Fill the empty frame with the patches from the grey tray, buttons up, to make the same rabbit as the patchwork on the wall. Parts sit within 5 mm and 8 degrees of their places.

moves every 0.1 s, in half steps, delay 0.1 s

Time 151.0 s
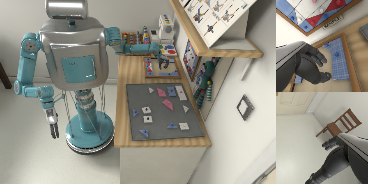C542 R396736424500600500529500404096t515488623i521606624m504606625e332713485 L569729577500600500412500453028t515475625i524432626m507432625e481698594

L466496372500512500500e519524471
L466498372498512501500e529524464
L466498372498512501500
L465500375498512501500
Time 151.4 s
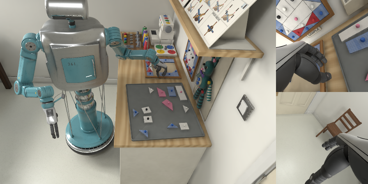C542 R396736424500600500529500404096t515488623i521606624m504606625e332713485 L561728550500600500408500461028t515475625i524432626m507432625e485703587

L465498375498512501500
L466500372501512502500e549524435
L466500372501512502500e552520427
L467500374498512501500e546518420
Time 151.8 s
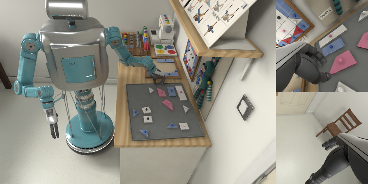C542 R396736424500600500529500404096t515488623i521606624m504606625e332713485 L554728523500600501405501469028t515475625i524432626m507432625e494709575

L465502375498512501500
L465502375498512501500e503530386
L466504372498512501500e476534370
L463504371498512501500e471522372
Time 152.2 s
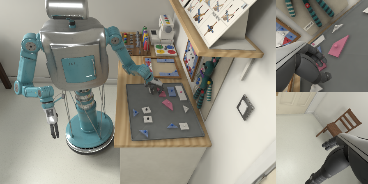C542 R396736424500600500529500404096t515488623i521606624m504606625e332713485 L546729494500600500403500478028t515475625i524432626m507432625e498716548

L464504373500512500500e465510379
L464504373500512500500
L464504373498512501500e492488404
L467506374498512501500e498480412
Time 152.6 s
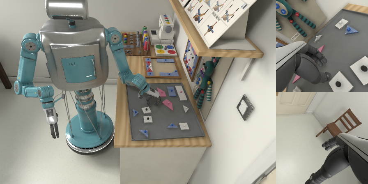C542 R396736424500600500529500404096t515488623i521606624m504606625e332713485 L539729470500600501401500485028t515475625i524432626m507432625e494716529

L467506374498512501500e492474413
L464508373498512501500e485470412
L466510377498512501500
L470516395498510501500
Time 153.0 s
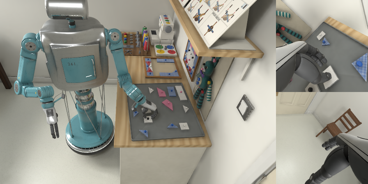C542 R396736424500600500529500404096t515488623i521606624m504606625e332713485 L532731443500600501400500494028t515475625i524432626m507432625e493711510

L476520416497508499500
L484522448497506499500
L494520474
L498512490
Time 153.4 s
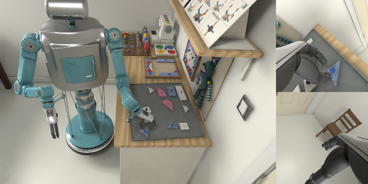C542 R396736424500600500529500404096t515488623i521606624m504606625e332713485 L528735427500600500400500499028t515475625i524432626m507432625e489705497

hold
hold
L501502502
hold
hold
